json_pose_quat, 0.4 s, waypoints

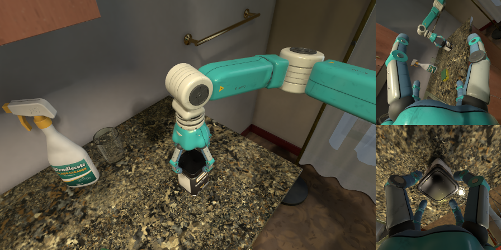R 439 -435 117, 1 -1 -100, -71 70 -1, 77, tips 0 -47 123, 45 0 123, 0 43 123, -45 0 123. L 434 89 238, -13 -99 -7, -96 14 -24, 126, tips 0 73 123, 73 0 123, 0 -73 123, -73 0 123. Camera 426 -99 540, 4 -74 -68, -100 0 -6
{"right": {"position": [0.439, -0.435, 0.117], "rotation": [0.004, -0.384, 0.923, -0.005], "gripper": 0.077, "thumb": [0.000, -0.047, 0.123], "index": [0.045, 0.000, 0.123], "middle": [0.000, 0.043, 0.123], "ring": [-0.045, 0.000, 0.123]}, "left": {"position": [0.434, 0.089, 0.238], "rotation": [0.453, 0.411, -0.605, 0.510], "gripper": 0.126, "thumb": [0.000, 0.073, 0.123], "index": [0.073, 0.000, 0.123], "middle": [0.000, -0.073, 0.123], "ring": [-0.073, 0.000, 0.123]}}

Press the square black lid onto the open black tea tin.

{"right": {"position": [0.429, -0.435, 0.168], "rotation": [0.102, -0.382, 0.918, -0.047], "gripper": 0.120, "thumb": [0.000, -0.066, 0.123], "index": [0.067, 0.000, 0.123], "middle": [0.000, 0.067, 0.123], "ring": [-0.067, 0.000, 0.123]}}
